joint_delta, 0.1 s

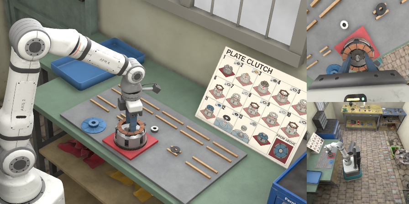R joints 33 8 118 0 54 10, 405 -224 96, 0 0 -100, -68 -73 0, 43. Torso joints 345. Base. Camera -766 -903 1176, 72 37 -59, 48 -87 5

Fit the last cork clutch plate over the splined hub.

R500502503501495504502 B500500500
